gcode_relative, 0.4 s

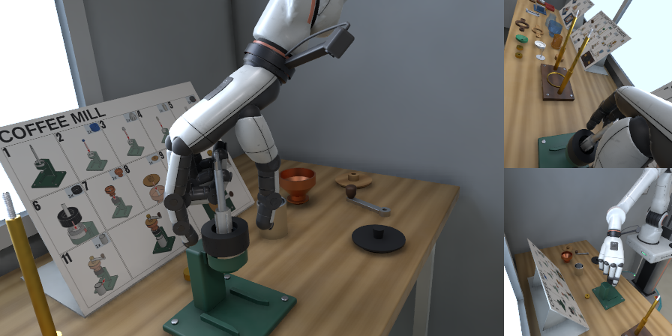R 559 259 927, -7 4 -100, 56 83 0, 49, tips 21 18 176, 21 114 178, 9 62 111, -14 58 90, -30 55 82. Base. Camera 230 577 1168, 62 -70 -35, -77 -64 -8

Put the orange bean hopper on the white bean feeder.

G91 G1 X1.4 Y-0.4 Z0.6 A1.1 B1.5 C0.0 S52.3
M100 (thumb) 0.2 -2.7 0.0
M100 (index) 0.1 3.2 0.0
M100 (middle) 0.0 -1.2 -0.2
M100 (ring) 0.1 -0.7 2.9
M100 (little) -0.2 0.5 1.1
